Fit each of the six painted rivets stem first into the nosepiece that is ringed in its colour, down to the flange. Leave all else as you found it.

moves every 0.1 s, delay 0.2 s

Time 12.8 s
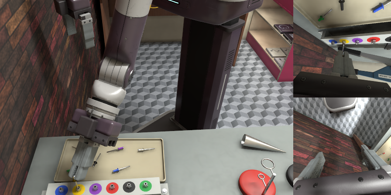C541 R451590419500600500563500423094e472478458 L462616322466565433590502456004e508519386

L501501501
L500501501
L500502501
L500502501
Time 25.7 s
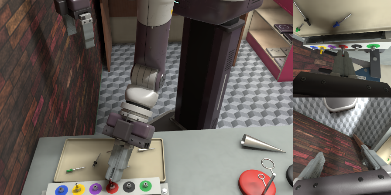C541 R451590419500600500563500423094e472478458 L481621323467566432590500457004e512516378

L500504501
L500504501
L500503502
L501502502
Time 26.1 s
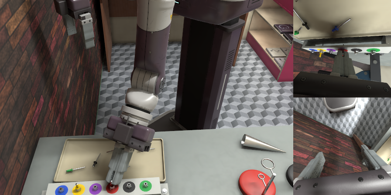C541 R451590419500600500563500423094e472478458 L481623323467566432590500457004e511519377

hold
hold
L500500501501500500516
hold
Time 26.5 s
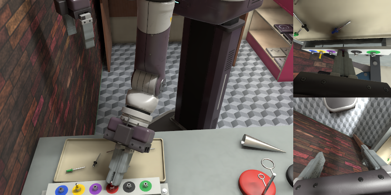C541 R451590419500600500563500423094e472478458 L481623323467565432590500457004e511519377

hold
L500498501
hold
hold
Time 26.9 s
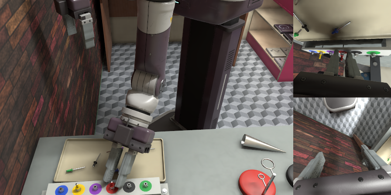C541 R451590419500600500563500423094e472478458 L481624323467566432590500457020e511519377

L501499501
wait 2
L501491504
L503484506501499500512
L502487507508493500500
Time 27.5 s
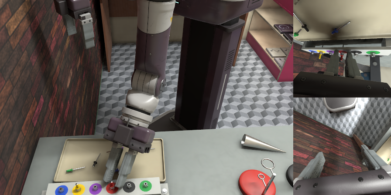C541 R451590418500600500563500423094e472478458 L481621324467566432590500457020e512518378

L501495509516485501500
L500499511521479504500
L500500513522476507500
L500500515522474510500
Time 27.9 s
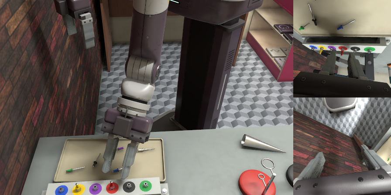C541 R451590419500600500563500423094e472478458 L482619328477578442596510476032e510510380

L500500516521474511500
L500501517519473512500
L500502518518472513500
L500503518518472513500
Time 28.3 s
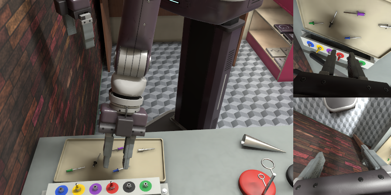C541 R451590419500600500563500423094e472478458 L481620335482591462592529526032e511505379

L501503517517472513500
L501503517516471513500
L501503517516471513500
L500504516516472513500
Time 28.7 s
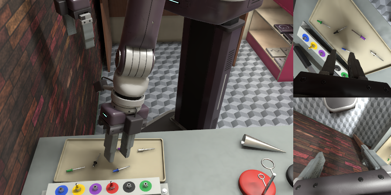C541 R451590419500600500563500423094e472478458 L481622342476595477565533569032e514506380

L500504515516472513500
L500504514515472514500
L500504513515473516500
L501504512514473517500
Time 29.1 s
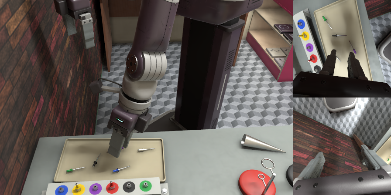C541 R451590419500600500563500423094e472478458 L481624347466593487529524593032e520509382

L501504511513473517500
L500503509510477515500e514512506
L500502506507482513500
L500501504504488509500
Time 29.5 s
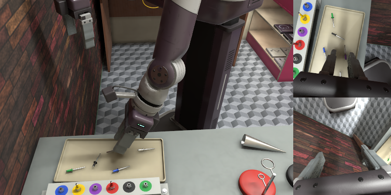C541 R451590419500600500563500423094e472478458 L481626352447584487483505599032e528515386

L501500503502493506500
hold
L500500502500499500500
hold
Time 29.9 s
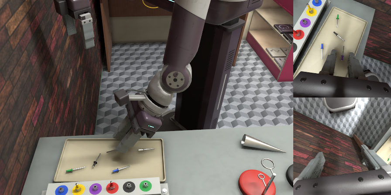C541 R451590419500600500563500423094e472478458 L481626352442580484474500597032e530518387

L500499501
L501500501500500500487
L500503502
L498507503
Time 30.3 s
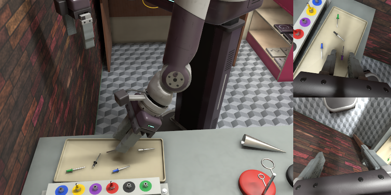C541 R451590419500600500563500423094e472478458 L481627353442580484474500596019e530518387

L498507503
L500506502
L501504501
L501502501
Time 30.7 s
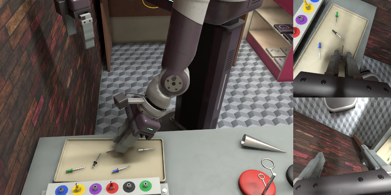C541 R451590419500600500563500423094e472478458 L480630353442580484474500596019e529521387

hold
hold
L500499501499500500481
hold
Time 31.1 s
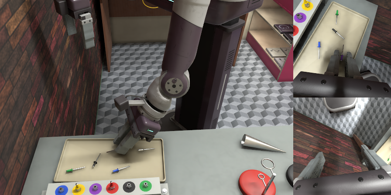C541 R451590419500600500563500423094e472478458 L481631353442580484474500596019e529522387

hold
hold
hold
L500496501
L500493501
